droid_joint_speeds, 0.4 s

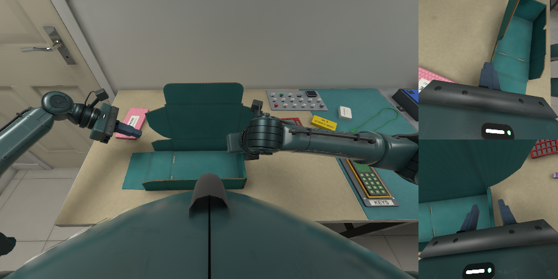R joints 59 37 -82 126 33 -90 78, 421 -98 100, 51 3 -86, 10 -100 2, 44. L joints 30 54 -33 90 104 -71 -71, 473 236 96, 11 -74 -66, -99 -14 -2, 0. Torso joints 417. Base. Head 0 52. Camera 104 0 537, 62 0 -79, 0 -100 0

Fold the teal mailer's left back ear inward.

[-0.28, -0.05, -0.20, -0.29, -0.44, 0.28, 0.17, 0.82, 0.06, 0.07, -0.11, 0.19, -0.34, 0.09, 0.35, 1.00, 0.000, 0.000, 0.000, 0.000, 0.00, 0.00]
